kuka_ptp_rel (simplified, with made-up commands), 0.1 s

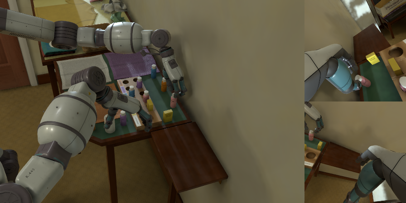R joints 69 69 -51 132 43 -87 72, 599 -310 233, 0 0 -100, 96 -28 0, 119, tips 21 -14 152, 30 130 154, 6 130 155. L joints 79 10 -45 55 70 -68 -54, 898 -48 100, 11 -3 -99, -21 98 -6, 32, tips 21 -31 154, 29 -84 154, 5 -84 155. Torso joints 490. Base. Camera 379 -1128 1134, 26 68 -68, 94 -33 3

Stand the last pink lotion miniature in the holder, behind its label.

R: PTP_REL {A1 -0.03, A2 0.05, A3 0.01, A4 -0.06, A5 0.03, A6 0.11, A7 -0.04}
L: PTP_REL {A1 -0.16, A2 -0.20, A3 0.02, A4 -0.59, A5 -0.02, A6 0.31, A7 -0.50}
L: GRIP(32.7)
